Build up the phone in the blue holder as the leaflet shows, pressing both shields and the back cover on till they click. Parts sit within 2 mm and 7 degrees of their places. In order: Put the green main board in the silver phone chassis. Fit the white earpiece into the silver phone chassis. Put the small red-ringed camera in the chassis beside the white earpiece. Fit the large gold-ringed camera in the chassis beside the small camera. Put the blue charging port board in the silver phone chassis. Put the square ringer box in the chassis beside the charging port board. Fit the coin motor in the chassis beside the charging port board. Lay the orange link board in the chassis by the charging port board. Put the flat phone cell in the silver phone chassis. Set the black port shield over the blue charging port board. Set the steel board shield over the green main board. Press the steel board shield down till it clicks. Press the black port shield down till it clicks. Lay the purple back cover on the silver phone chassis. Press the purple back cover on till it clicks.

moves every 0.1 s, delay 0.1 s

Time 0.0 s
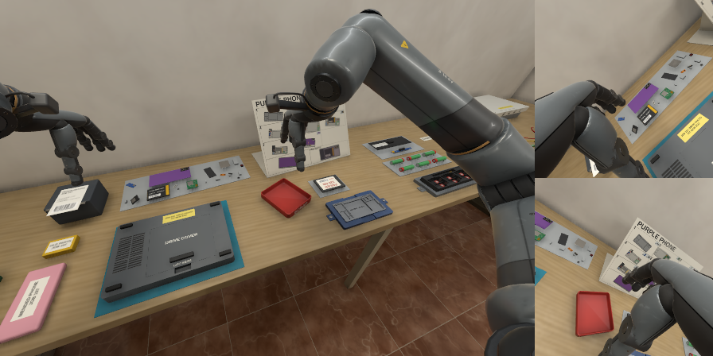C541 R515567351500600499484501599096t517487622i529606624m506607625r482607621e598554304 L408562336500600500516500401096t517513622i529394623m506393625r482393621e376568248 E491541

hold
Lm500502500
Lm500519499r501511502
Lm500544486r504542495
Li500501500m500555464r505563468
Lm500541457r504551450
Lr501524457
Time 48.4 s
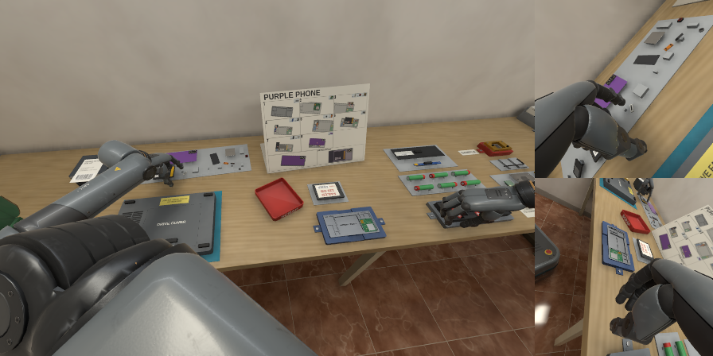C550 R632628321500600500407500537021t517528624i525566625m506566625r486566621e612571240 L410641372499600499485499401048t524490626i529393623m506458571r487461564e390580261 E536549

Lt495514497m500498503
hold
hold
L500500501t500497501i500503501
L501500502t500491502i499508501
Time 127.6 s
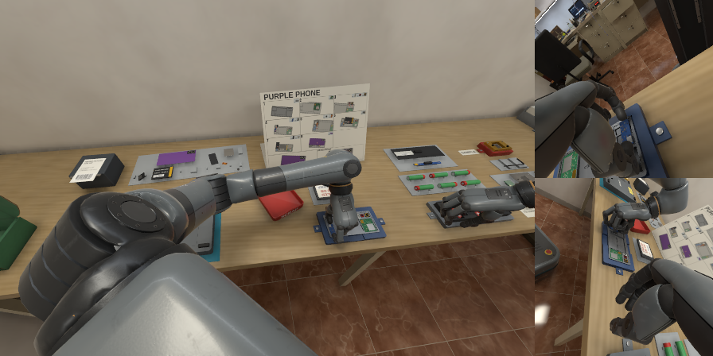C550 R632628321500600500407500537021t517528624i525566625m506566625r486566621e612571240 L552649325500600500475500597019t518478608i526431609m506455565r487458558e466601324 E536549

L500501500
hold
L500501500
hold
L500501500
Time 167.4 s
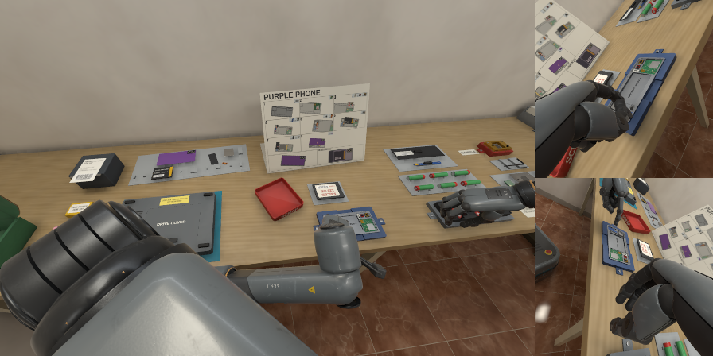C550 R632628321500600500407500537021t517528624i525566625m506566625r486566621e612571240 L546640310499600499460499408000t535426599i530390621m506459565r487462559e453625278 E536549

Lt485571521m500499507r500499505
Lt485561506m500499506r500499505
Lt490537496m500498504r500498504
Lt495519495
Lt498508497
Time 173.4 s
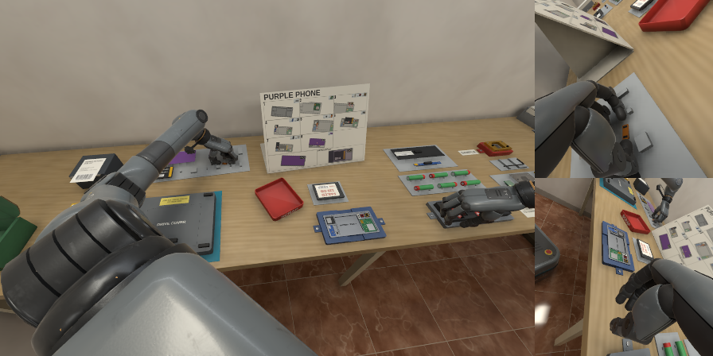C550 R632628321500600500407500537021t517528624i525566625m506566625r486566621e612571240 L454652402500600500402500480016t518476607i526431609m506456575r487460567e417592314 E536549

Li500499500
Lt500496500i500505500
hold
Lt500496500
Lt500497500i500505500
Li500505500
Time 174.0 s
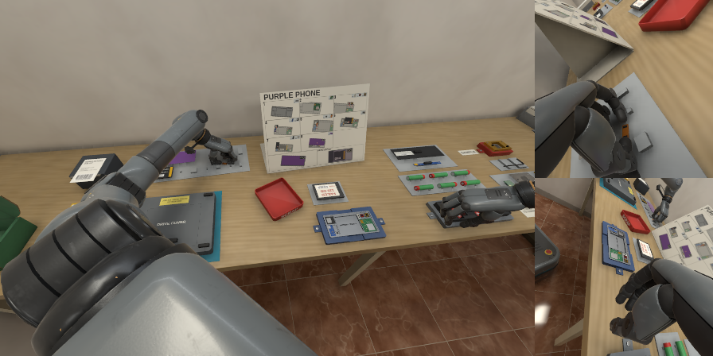C550 R632628321500600500407500537021t517528624i525566625m506566625r486566621e612571240 L454652402500600500402500480010t518472607i525436609m506456575r487460567e417592314 E536549

L499501500t500498500
Lt500497500i500505500
Lt500501500i500500501
L500501500t500499499i500502499m500500499r500500499
Lt500497499i500503498m500500497r500500497
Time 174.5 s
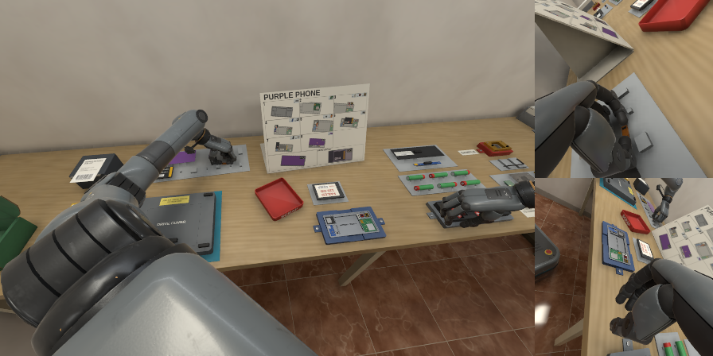C550 R632628321500600500407500537021t517528624i525566625m506566625r486566621e612571240 L454652402500600500402500480007t518471607i525440609m506456575r487460567e417592314 E536549

Lt500496499i500504498
Lm500500497r500500497
Lm500500497r500500497
Lm500500497r500500497
Lm500500497r500500497
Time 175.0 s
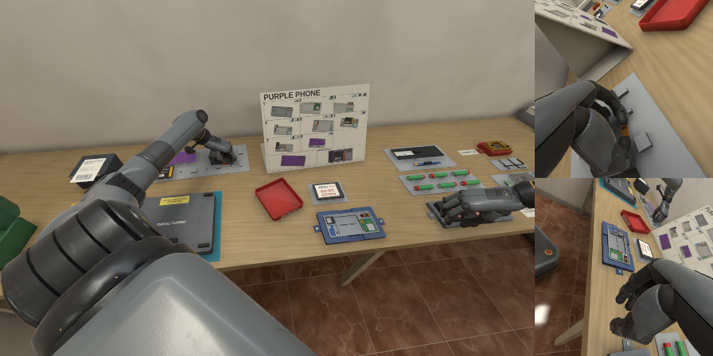C550 R632628321500600500407500537021t517528624i525566625m506566625r486566621e612571240 L454652402500600500402500480007t517471607i525440609m506456570r487460562e417592314 E536549

L500500500
Lm500500497r500499498
L500498500
L500496500
L500494500m500500498r500499499
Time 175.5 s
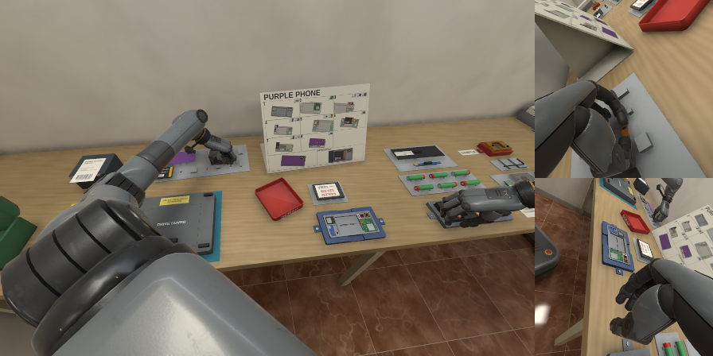C550 R632628321500600500407500537021t517528624i525566625m506566625r486566621e612571240 L454651402500600500402500480007t517471608i525440609m506456566r487459559e417591314 E536549

L499492500
L503489497500498500500
L510485491499495500500
L518482484500492500500
L525479478500490500500
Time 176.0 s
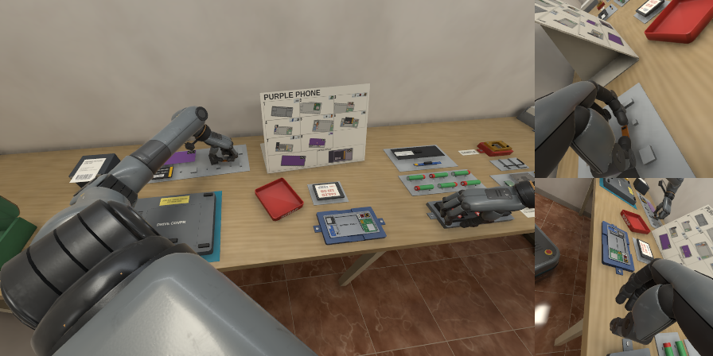C550 R632628321500600500407500537021t517528624i525566625m506566625r486566621e612571240 L459644398499600500404499473007t517471608i525440609m506456565r487458558e412591309 E536549

L533479472500486500500
L540482466500482500500
L544488462499479500500
L545493461499477499500
L547496461500476499500e507523481
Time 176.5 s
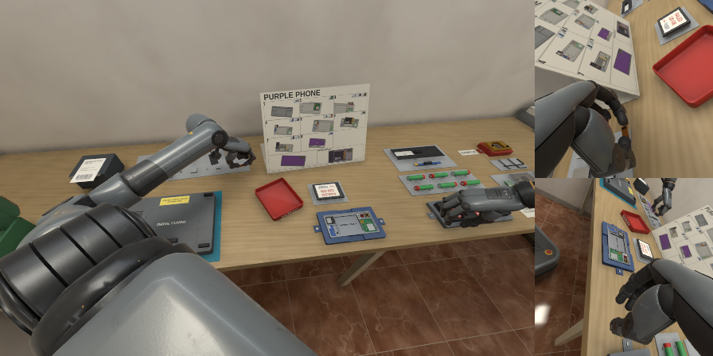C550 R632628321500600500407500537021t517528624i525566625m506566625r486566621e612571240 L478637382498600500417498445007t517471608i525440609m506456565r487458558e406592299 E536549

L547498462500475499500e517529485
L547499464500474500500e525531490
L548499464500473500500
L548499466500473500500
L548499467500474500500
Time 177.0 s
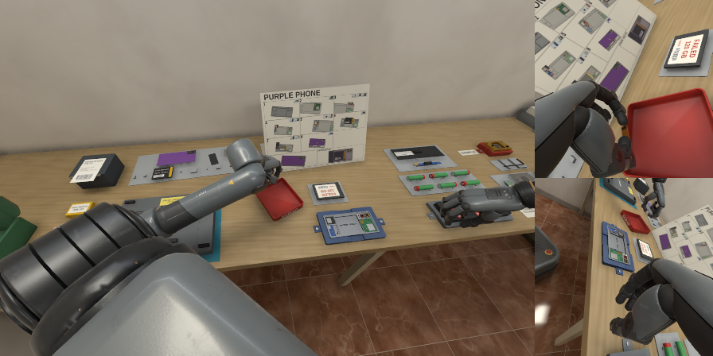C550 R632628321500600500407500537021t517528624i525566625m506566625r486566621e612571240 L507636360499600499457499410007t517471608i525440609m506456565r487458558e421611293 E536549

L548499468500474500500
L549500468500475500500
L550501467500476500500
L550504466500477500500
L546508469500480500500
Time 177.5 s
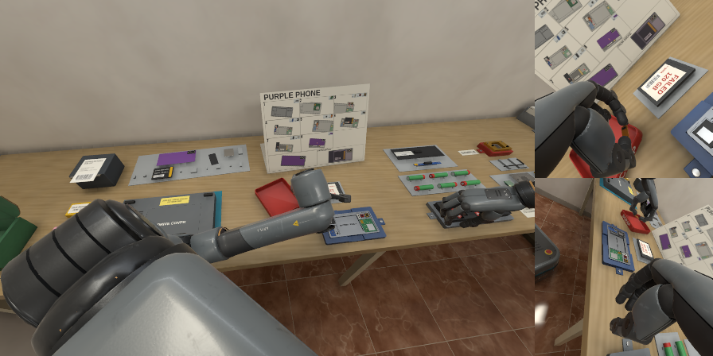C550 R632628321500600500407500537021t517528624i525566625m506566625r486566621e612571240 L532637343500600499498499400007t517471608i525440609m506456565r487458558e448621293 E536549

L542513472500483500500e549502491
L535516477500486500500e539500491
L527517482500489500500e529499490
L519515487500493500500
L512512491500496500500
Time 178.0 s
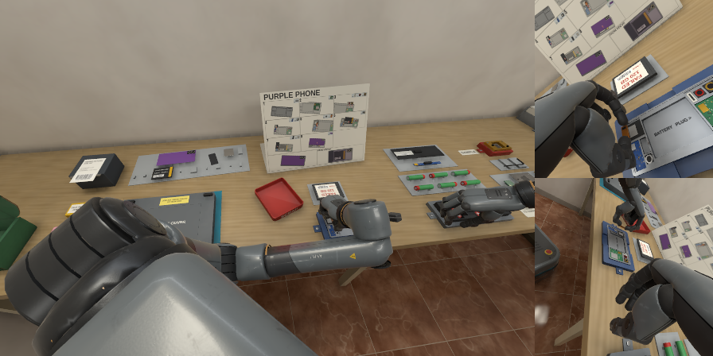C550 R632628321500600500407500537021t517528624i525566625m506566625r486566621e612571240 L552645329499600500527500404007t517471608i525440609m506456565r487458558e474622287 E536549

L507508495499497499500
L503506498
L500504500500500500500
hold
hold
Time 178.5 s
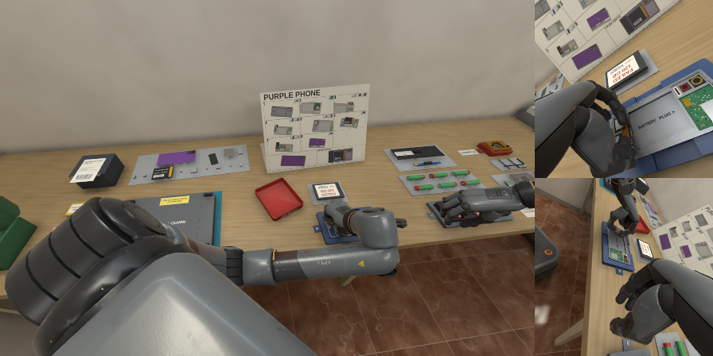C550 R632628321500600500407500537021t517528624i525566625m506566625r486566621e612571240 L554648328500600500530500404007t517471608i525440609m506456565r487458558e476622286 E536549

Lt502496498i500504499
hold
L499501500
L498503499
L498503498
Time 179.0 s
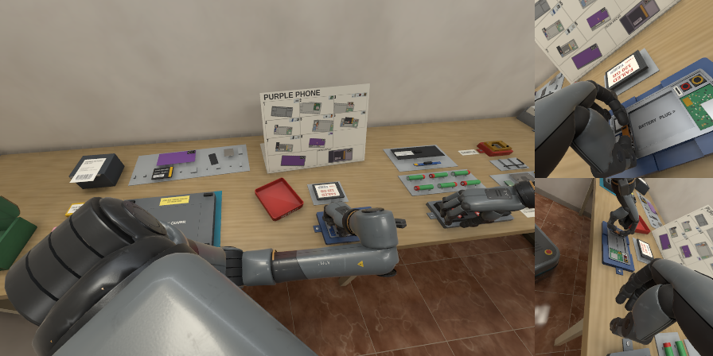C550 R632628321500600500407500537021t517528624i525566625m506566625r486566621e612571240 L554649328500600500529500404007t518471607i525440610m506456565r487458558e476622286 E536549

L499502499
L499502500
hold
L500501500
hold
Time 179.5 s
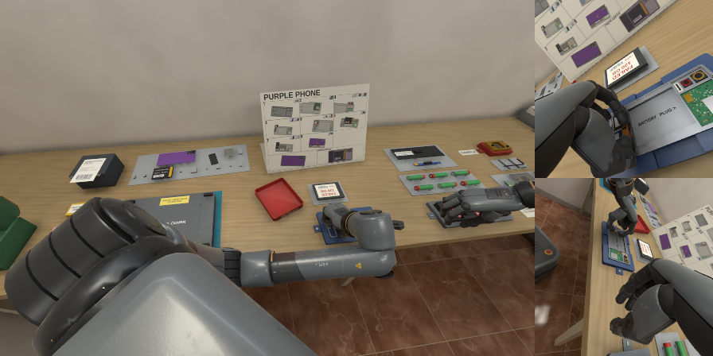C550 R632628321500600500407500537021t517528624i525566625m506566625r486566621e612571240 L553650328500600500529500404007t518471607i525440610m506456565r487458558e475622285 E536549

L500501500
L500501500
L500501500
L500501500
hold
L500502500
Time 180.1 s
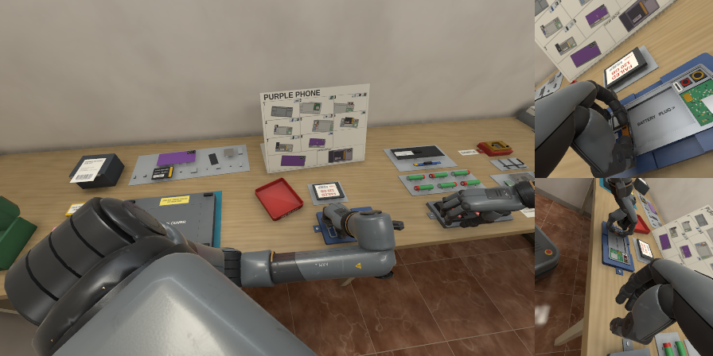C550 R632628321500600500407500537021t517528624i525566625m506566625r486566621e612571240 L554650328500600500529500404007t518471608i525440610m506456565r487458558e475622285 E536549

hold
L500500500
hold
hold
hold
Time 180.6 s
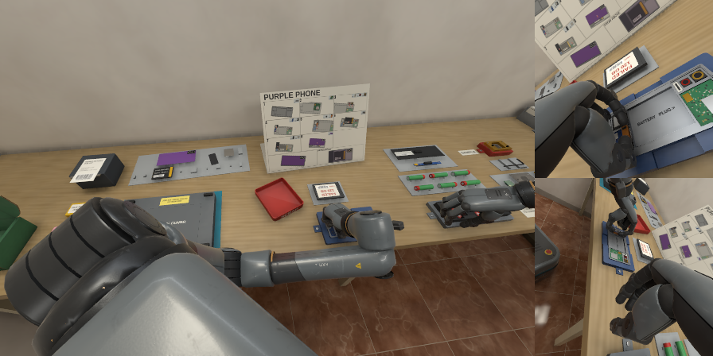C550 R632628321500600500407500537021t517528624i525566625m506566625r486566621e612571240 L554650328500600500529500404007t518471608i525440610m506456565r487458558e475622285 E536549

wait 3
L500499500
L500498499500501500500
L499498499500503500500t500496499
L499499499500505500500
L500500499500504500500
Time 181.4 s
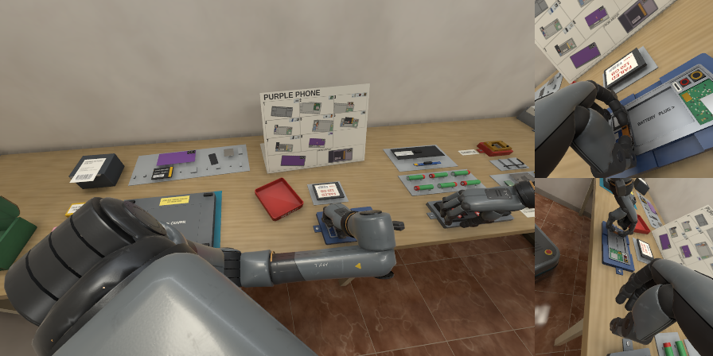C550 R632628321500600500407500537021t517528624i525566625m506566625r486566621e612571240 L553649327500600500527500404007t518471608i525440610m506456565r487458558e474622285 E536549

L500501500
L500501500
L500501500
L500501500
L500501500
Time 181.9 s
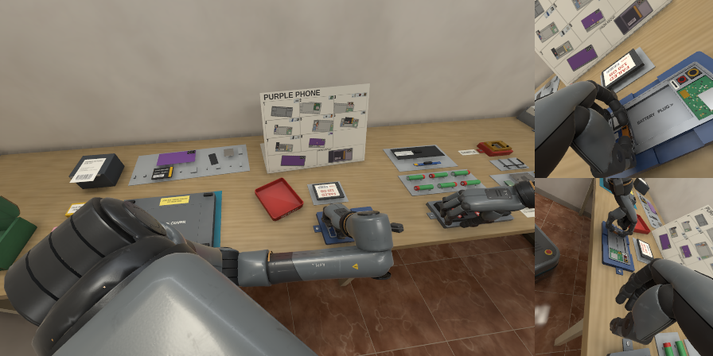C550 R632628321500600500407500537021t517528624i525566625m506566625r486566621e612571240 L553650327499600500524500403007t517471608i525440610m506456565r487458558e473622286 E536549

L500501500
hold
hold
L499501500t500497499i500503499
Lt500499500i500501500
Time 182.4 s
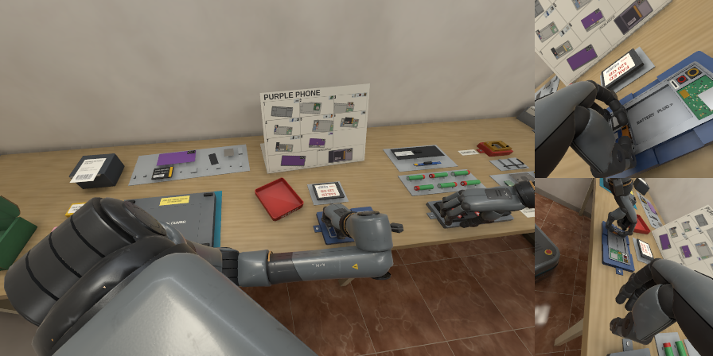C550 R632628321500600500407500537021t517528624i525566625m506566625r486566621e612571240 L554650327500600500524500403007t517471608i525440609m506456565r487458558e473622286 E536549

Lt500501500i500499500
L500501500t500502500i500498500
Lt500503500i500497500
Lt500503500i500496501
Lt500503500i500495501
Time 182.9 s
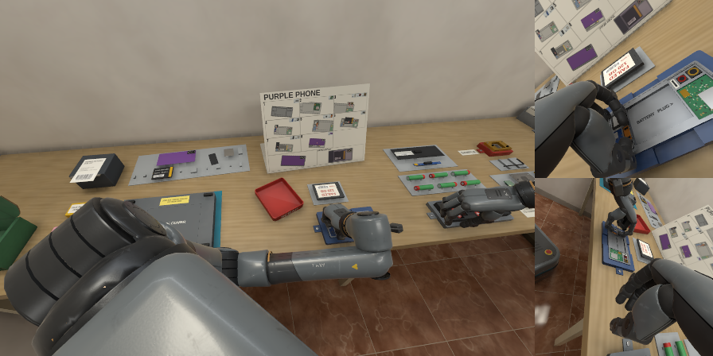C550 R632628321500600500407500537021t517528624i525566625m506566625r486566621e612571240 L553650327500600500524500403009t517473608i525440609m506456565r487458558e473622286 E536549

Lt500501500i500495501
L500500500i500495501
L500498500
L500496500i500497501
L500493500t500499500i500498500m500500502r500500501
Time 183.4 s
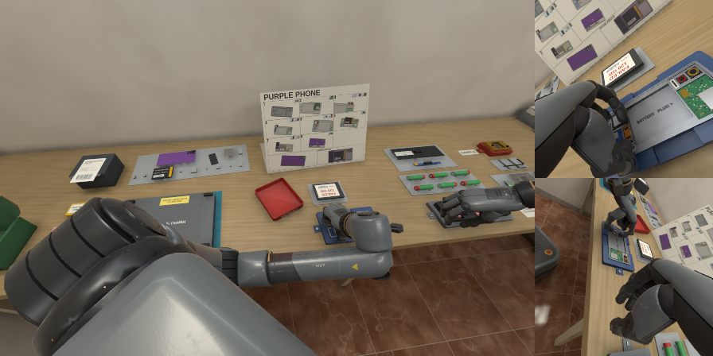C550 R632628321500600500407500537021t517528624i525566625m506566625r486566621e612571240 L553650327500600500524500403014t517475608i526434609m506456565r487458558e473622286 E536549

L500492500i500500499m500501505r500501504
L500495500i500501499m500501507r500502506
L500498500m500500506r500501505
Li500501500m500499505r500501504
hold
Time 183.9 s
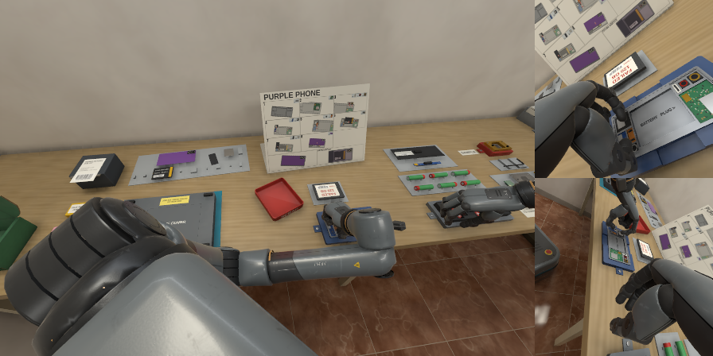C550 R632628321500600500407500537021t517528624i525566625m506566625r486566621e612571240 L554647327500600500524500403013t517474608i526433609m506457572r487460564e474622286 E536549

L500499500m500500502r500500502
L500497500
L500495500
L500492500
L497490501t500503499i500496500
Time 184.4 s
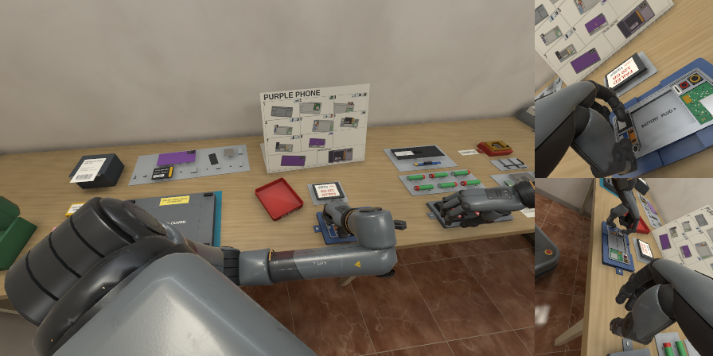C550 R632628321500600500407500537021t517528624i525566625m506566625r486566621e612571240 L554646327500600500524500403013t517474608i526434609m506456575r487460567e474622286 E536549

L489487504t500509501i501491500
L480485507t500512503i501486504
L470485511t500514508i501486508
L460487515t500510507e470503505
L451490518500499500500i500496504e461502504
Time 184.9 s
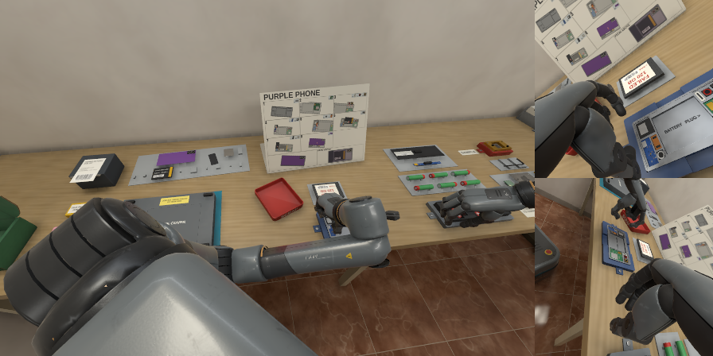C550 R632628321500600500407500537021t517528624i525566625m506566625r486566621e612571240 L543638331500600500524500403034t517488613i527418615m506456575r487460567e465623288 E536549

L445494520e455501499
L443497521e453498495
L443499521500499501500e453496492
L444500521e454493490
L443501522e454491487
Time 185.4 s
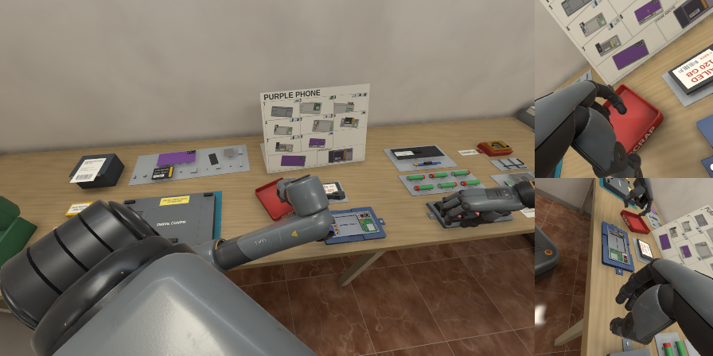C550 R632628321500600500407500537021t517528624i525566625m506566625r486566621e612571240 L516636341500600499525499403039t517492616i527416617m506456575r487460567e445622285 E536549

L443500522501499500500e457488485
L443500521e460486483
L443500521e464485482
L444500521500499501500e469485481
L444500521501498501500e473484481
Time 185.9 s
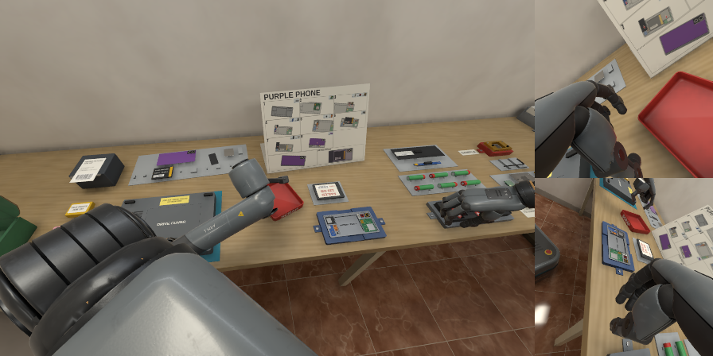C550 R632628321500600500407500537021t517528624i525566625m506566625r486566621e612571240 L480636354500600499526499403039t517492616i527416617m506456575r487460567e418614274 E536549

L444500521e476485482
L442500521e479486484
L442500521500499500500e483486487
L444501521e486487490
L444501522501499501500e488488494
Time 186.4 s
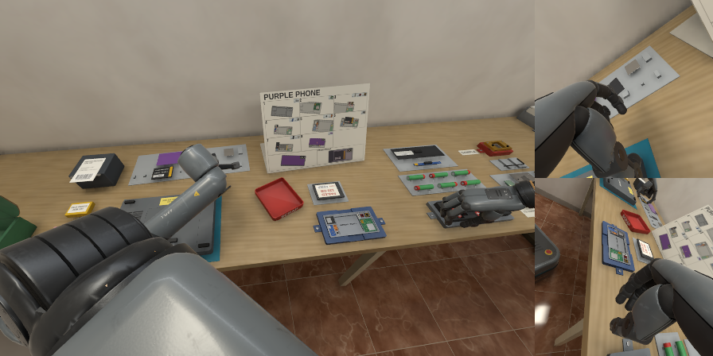C550 R632628321500600500407500537021t517528624i525566625m506566625r486566621e612571240 L452636365501600499528499404039t517492616i527416617m506456575r487460567e409607267 E536549

L443500522501499501500e489489497
L443500521e490490500
L443502521500499501500e491490503
L445504521e492490506
L448507520501499500500e493492508
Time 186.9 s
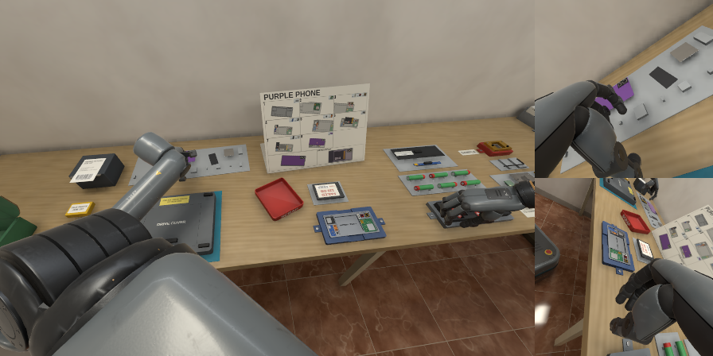C550 R632628321500600500407500537021t517528624i525566625m506566625r486566621e612571240 L420636377500600499529499404039t517492616i527416617m506456575r487460567e403601267 E536549

L454511517
L464514513
L474515510500499501500
L482513507
L490509504
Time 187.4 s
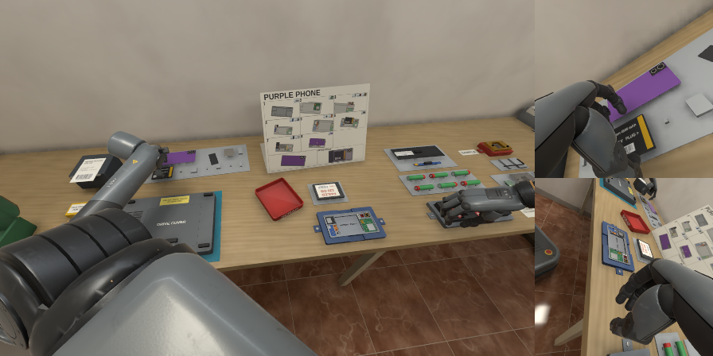C550 R632628321500600500407500537021t517528624i525566625m506566625r486566621e612571240 L397642385500600500531499405039t517492616i527416617m506456575r487460567e401598271 E536549

L496504501
hold
hold
L500500500
L500501500
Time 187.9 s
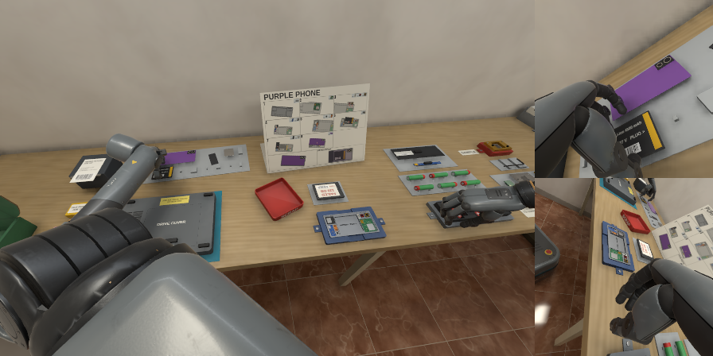C550 R632628321500600500407500537021t517528624i525566625m506566625r486566621e612571240 L394645386500600500531500405039t517492616i527416617m506456575r487460567e401598272 E536549

L499503499
L499506497501500500500
L499510498
L500510499
L500507500
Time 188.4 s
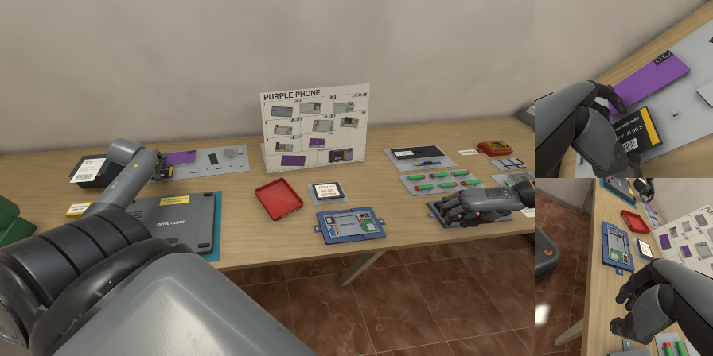C550 R632628321500600500407500537021t517528624i525566625m506566625r486566621e612571240 L394648386500600500531500405039t517492616i527416617m506456575r487460567e402599271 E536549

L500504500
hold
hold
Lt500497495i500503495
Lt500495493i500505493
Li500505493
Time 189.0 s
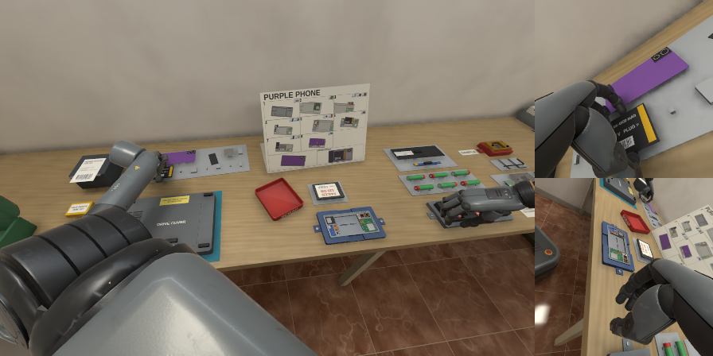C550 R632628321500600500407500537021t517528624i525566625m506566625r486566621e612571240 L394649385500600501531501405036t517490614i527418615m506456575r487460567e402600271 E536549

Lt500499501i500501501
Lt500498503i500502503m500500498r500500498
Lt500497503i500502503m500500497r500500497
Lt501496499i500504499m500500497
Lm500500497r500500497
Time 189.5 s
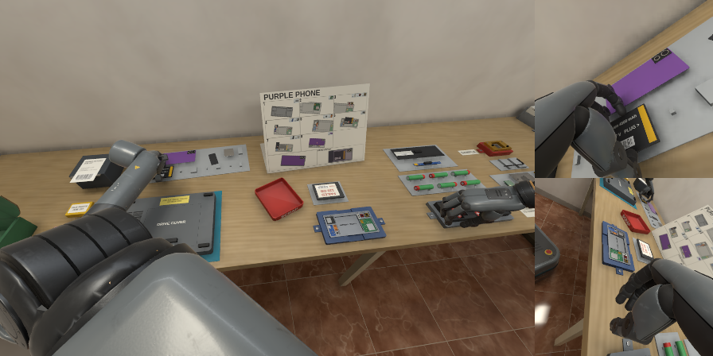C550 R632628321500600500407500537021t517528624i525566625m506566625r486566621e612571240 L394649386500600501531501405032t517487612i527421613m506456572r487460564e402600271 E536549

Lm500500497r500500497
Lm500500497
Lt500497500m500500497r500499498
hold
L500499500
L500496500i500503499m500499499r500499499
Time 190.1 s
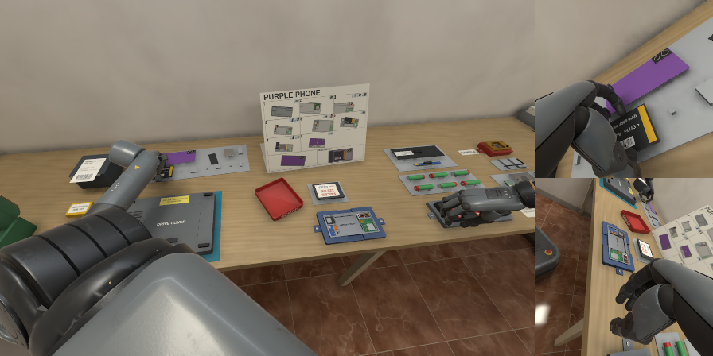C550 R632628321500600500407500537021t517528624i525566625m506566625r486566621e612571240 L394649386500600501531501405031t517486611i527422612m506456567r487459560e402600271 E536549

L500493500t500497499
L502489499i500504499m500499498r500499498
L510485497t501496499m500500498r500499498
L519483494m500500498r500500498
L529482491m500500498r500500498
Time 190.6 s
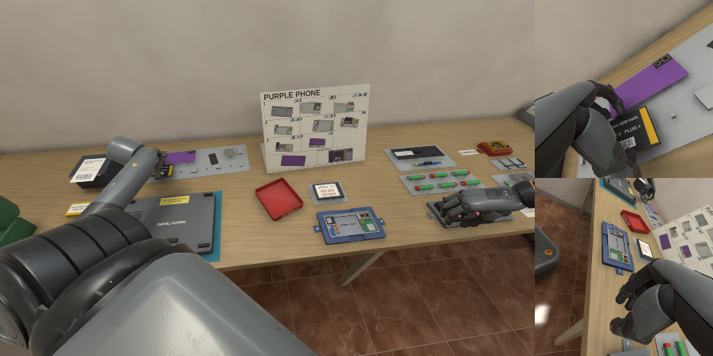C550 R632628321500600500407500537021t517528624i525566625m506566625r486566621e612571240 L396645385500600501531501405031t517486611i527422612m506455565r487457558e401599271 E536549

L538483487e501501493
L547487484e503503493
L554491482
L557495481499501499500
L557498481
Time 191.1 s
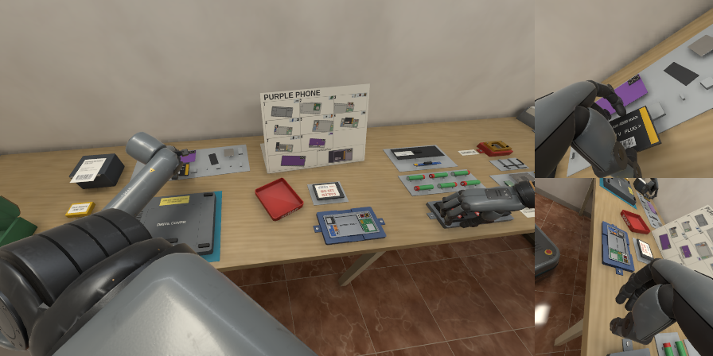C550 R632628321500600500407500537021t517528624i525566625m506566625r486566621e612571240 L418637378499600501531501405031t517486611i527422612m506455564r486457556e403602267 E536549

L557499482
L556499482e510510506
L557500481e511510509
L557500481e514512512
L557500481499501499500
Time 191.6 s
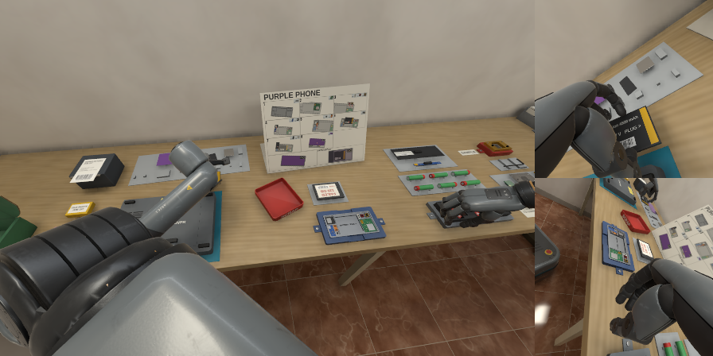C550 R632628321500600500407500537021t517528624i525566625m506566625r486566621e612571240 L450636367500600500530500405031t517486611i527422612m506455563r486457556e409608269 E536549

L556500482
L557499482500501500500
L557499481500501500500
L556500481e530513521
L557500481499501499500
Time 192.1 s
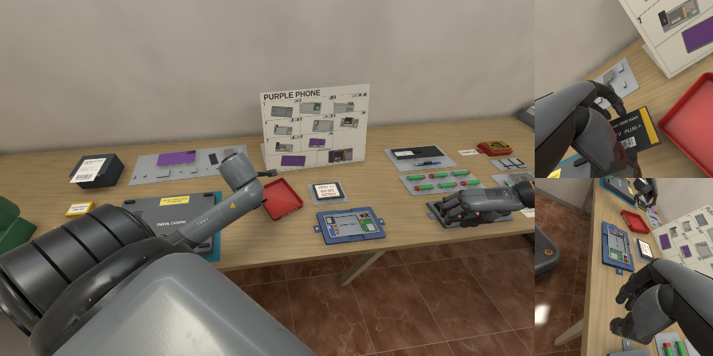C550 R632628321500600500407500537021t517528624i525566625m506566625r486566621e612571240 L482636357499600501529501404031t517486611i527422612m506455563r486457556e422616278 E536549

L557500482
L556500482
L557500481499501500500
L557499481e545505514
L556499482e545502512
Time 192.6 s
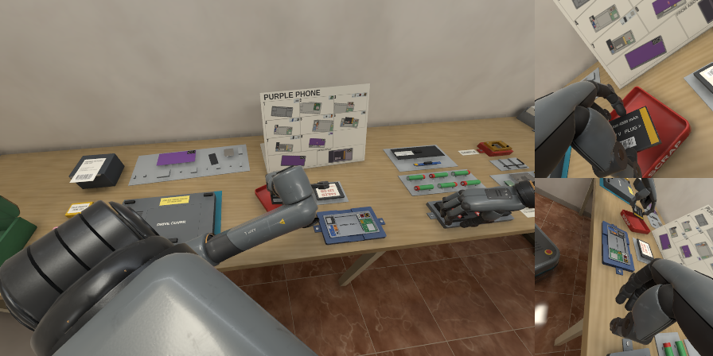C550 R632628321500600500407500537021t517528624i525566625m506566625r486566621e612571240 L514636347500600500528500404031t517486611i527422612m506455563r486457556e445622287 E536549

L557500481e547500507
L558502481500501499500e547497503
L556504481e545495501
L551508483499501499500e540494499
L545511485
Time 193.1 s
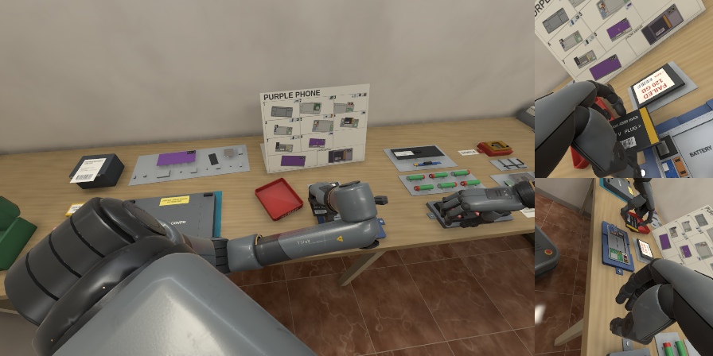C550 R632628321500600500407500537021t517528624i525566625m506566625r486566621e612571240 L545637337499600500527500404031t517486611i527422612m506455563r486457556e470621291 E536549

L535514489
L526515491
L517512494
L510509496
L504506499
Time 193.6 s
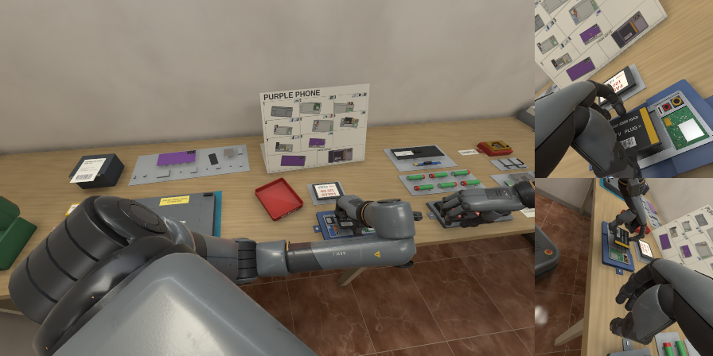C550 R632628321500600500407500537021t517528624i525566625m506566625r486566621e612571240 L563644331500600499527499404031t517486611i527422612m506455563r486457556e484618289 E536549

L501504500
hold
hold
L499500500
L498501500
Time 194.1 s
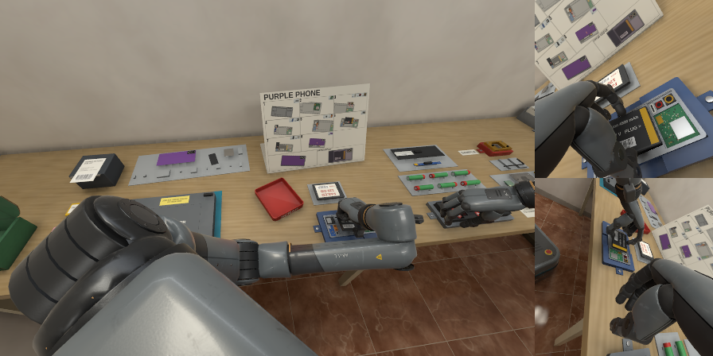C550 R632628321500600500407500537021t517528624i525566625m506566625r486566621e612571240 L565646330500600499526499404031t517486611i527422612m506455563r486457556e485618289 E536549

L498503501
L498503501
L499502501
L500502500
hold
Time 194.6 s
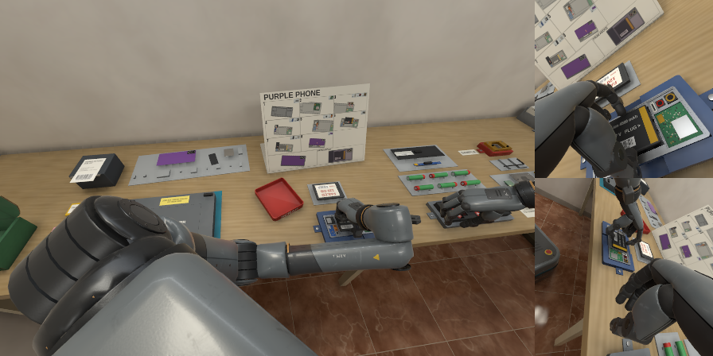C550 R632628321500600500407500537021t517528624i525566625m506566625r486566621e612571240 L564648331500600499526499404031t517486611i527422612m506455563r486457556e484618289 E536549

hold
L499501500
hold
L500501500
hold
L500500500
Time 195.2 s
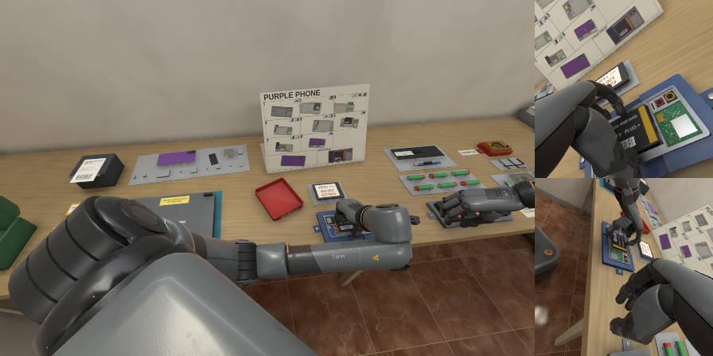C550 R632628321500600500407500537021t517528624i525566625m506566625r486566621e612571240 L564648331500600499526499404032t517486611i527422612m506455563r486457556e484619289 E536549

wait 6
L500499500
L500498500
L501498499500501500500
L502498498
L501499499500501500500
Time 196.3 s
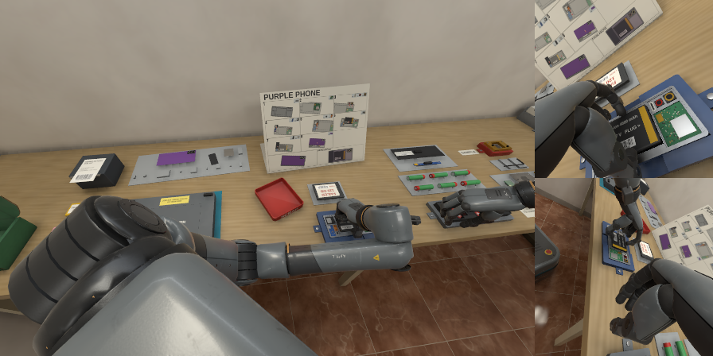C550 R632628321500600500407500537021t517528624i525566625m506566625r486566621e612571240 L564648330500600499526499403031t517486611i527422612m506455563r486457556e484618289 E536549

L500501500
hold
L500501500
L500501500
hold
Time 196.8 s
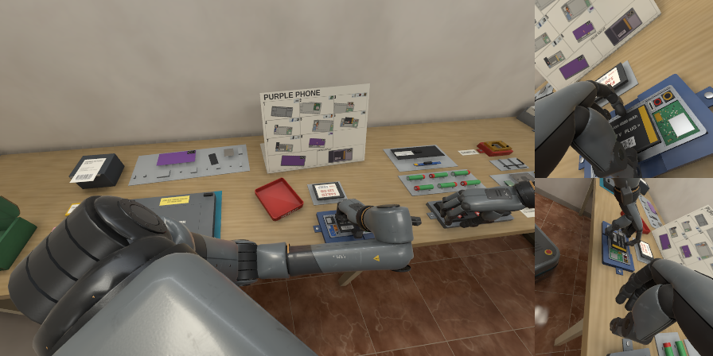C550 R632628321500600500407500537021t517528624i525566625m506566625r486566621e612571240 L565648330500600499525499403032t517486611i527422612m506455563r486457556e484618289 E536549

L500501499
hold
hold
hold
Lt500498500i500502500
Lt501500500i500501500
